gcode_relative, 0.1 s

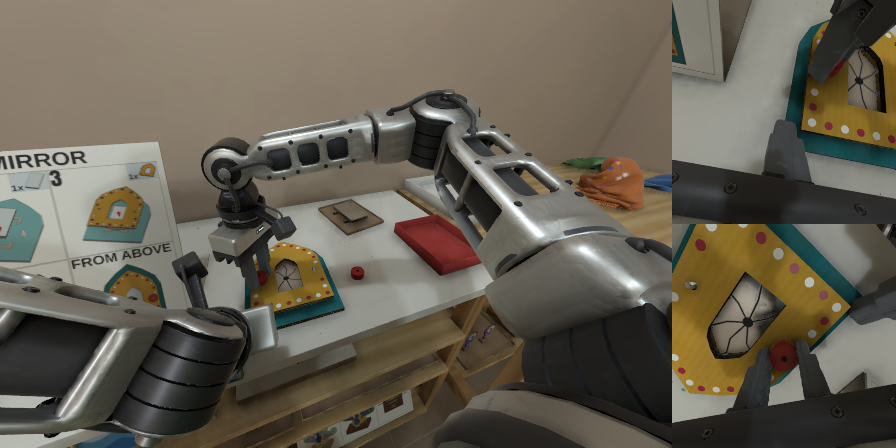R 441 -120 42, 0 0 -100, -57 82 0, 27. L 372 -62 23, 64 -21 -74, -31 -95 0, 0. Base. Head -37 32. Camera 112 -53 342, 68 -51 -53, -60 -80 0

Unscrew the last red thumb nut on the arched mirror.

T1 G91 G1 X0.0 Y0.0 Z0.0 A0.0 B0.0 C12.9 S0.3
